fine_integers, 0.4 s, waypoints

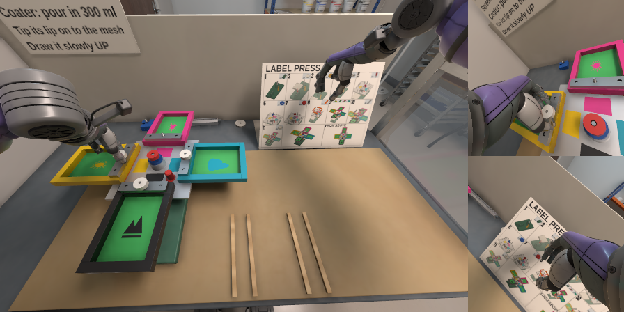R 618 -304 228, 0 0 -100, 97 25 0, 39, tips 15 20 124, 24 73 125, 6 74 125, -10 40 66. L 459 288 153, 0 -1 -100, -77 -64 1, 31, tips 15 -24 125, 24 -70 126, 6 -70 126, -10 -40 66. Base. Head -2 50. Camera 177 -3 463, 65 -3 -76, -4 -100 0
61759,-30368,22780,-19195,-24852,12,3893,1492,1984,12407,2364,7344,12494,589,7410,12531,-974,4033,6580,45858,28805,15270,28336,-13296,87,3079,1489,-2428,12466,2397,-7006,12556,620,-7006,12572,-1007,-4016,6569,0,0,0,-436,8679

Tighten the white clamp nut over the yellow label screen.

61773,-30387,22872,-19192,-24855,-12,3934,1506,1928,12408,2362,7349,12492,587,7416,12528,-972,4033,6589,45945,28774,15353,30851,-5848,-4,3046,1518,-2490,12472,2395,-6928,12556,618,-6998,12567,-1007,-4030,6553,-3,-15,-3,-446,8678
